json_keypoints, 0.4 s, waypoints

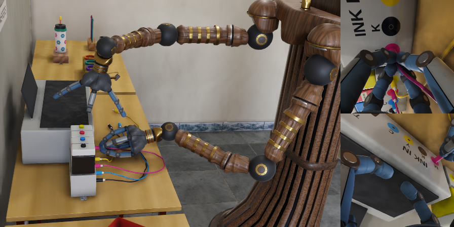R 920 -122 177, 22 -6 -97, 27 96 0, 25, tips 0 -23 163, 146 0 158, 0 23 163, -146 0 158. L 875 -13 47, 97 -9 -24, -23 -69 -69, 0, tips 0 9 179, 12 -1 179, -1 -11 179, -9 0 180. Base. Camera 1213 1594 959, -33 -85 -41, -94 32 9
{"right": {"points": [894.1, -114.9, 293.8, 914.1, -144.1, 176.9, 926.3, -100.4, 177.0], "thumb": [0.0, -22.5, 162.5], "index": [145.7, 0.1, 157.7], "middle": [-0.4, 22.5, 162.8], "ring": [-145.7, 0.0, 157.6]}, "left": {"points": [759.3, -2.2, 75.6, 873.0, -20.2, 40.1, 877.7, -6.2, 54.1], "thumb": [0.0, 9.2, 178.8], "index": [11.8, -0.9, 178.8], "middle": [-1.2, -10.7, 178.9], "ring": [-9.4, -0.3, 180.2]}, "base": [0.0, 0.0, 0.000]}

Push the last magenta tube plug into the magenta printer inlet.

{"right": {"points": [894.0, -114.7, 293.8, 914.0, -144.1, 176.9, 926.3, -100.0, 176.9], "thumb": [0.0, -22.7, 162.6], "index": [145.8, 0.1, 157.6], "middle": [-0.5, 22.8, 163.0], "ring": [-146.4, 0.0, 157.0]}, "left": {"points": [755.0, -2.0, 73.8, 868.5, -19.4, 37.6, 873.2, -5.7, 51.4], "thumb": [0.0, -3.1, 171.6], "index": [-5.8, 0.0, 168.3], "middle": [0.1, 8.2, 167.1], "ring": [11.4, -0.4, 167.2]}, "base": [0.2, -0.1, 0.000]}
